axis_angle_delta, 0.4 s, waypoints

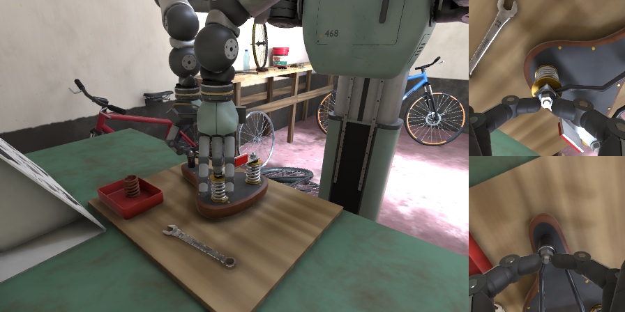R 458 -269 87, 1 0 -100, -96 29 -1, 9, tips 0 -14 128, 23 93 137, 0 12 130, -23 96 135. L 526 -101 119, -1 -1 -100, -77 -64 1, 9, tips 0 14 128, 23 -88 140, 0 -13 130, -23 -91 139. Base. Camera 891 248 368, -70 -59 -40, -65 76 0

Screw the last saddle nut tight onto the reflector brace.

right position: 0.0 -0.1 0.0; rotation: -0.02 0.00 1.00 25.4; gripper: 1.4; thumb: 0.0 -0.2 0.0; index: 0.0 0.0 0.0; middle: 0.0 0.3 0.0; ring: 0.0 0.1 0.0
left position: 0.2 -0.1 -0.1; rotation: 0.00 0.01 1.00 51.9; gripper: 1.3; thumb: 0.0 0.2 0.0; index: 0.0 0.0 0.0; middle: 0.0 -0.2 0.0; ring: 0.0 0.0 0.0
base: 0.0 0.0 0.0
